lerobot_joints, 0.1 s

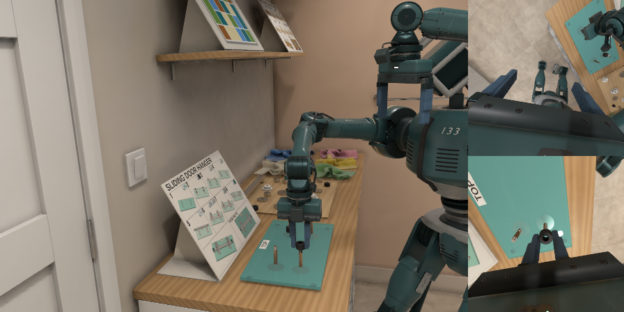R joints 99 8 -109 64 -73 78 4, 548 -29 89, -1 1 -100, -75 67 1, 25. L joints 156 26 -123 83 -35 102 -134, 389 148 434, 0 0 -100, 0 -100 0, 110. Torso joints 384. Base. Camera 1085 823 570, -38 -90 -23, -92 40 -5
{"right_j1.pos": 99.5, "right_j2.pos": 8.2, "right_j3.pos": -109.5, "right_j4.pos": 64.5, "right_j5.pos": -72.7, "right_j6.pos": 77.8, "right_j7.pos": 4.5, "right_grip.pos": 22, "left_j1.pos": 155.7, "left_j2.pos": 25.6, "left_j3.pos": -122.9, "left_j4.pos": 83.3, "left_j5.pos": -34.9, "left_j6.pos": 101.6, "left_j7.pos": -134.3, "left_grip.pos": 100, "t1.pos": 383.5, "forward.pos": 0.0, "left.pos": 0.0, "turn_left.pos": 0.0}

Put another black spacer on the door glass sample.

{"right_j1.pos": 98.3, "right_j2.pos": 8.1, "right_j3.pos": -109.9, "right_j4.pos": 64.3, "right_j5.pos": -73.4, "right_j6.pos": 76.7, "right_j7.pos": 4.5, "right_grip.pos": 14, "left_j1.pos": 155.7, "left_j2.pos": 25.6, "left_j3.pos": -122.9, "left_j4.pos": 83.3, "left_j5.pos": -34.9, "left_j6.pos": 101.6, "left_j7.pos": -134.3, "left_grip.pos": 100, "t1.pos": 383.5, "forward.pos": -0.1, "left.pos": -0.1, "turn_left.pos": 0.0}
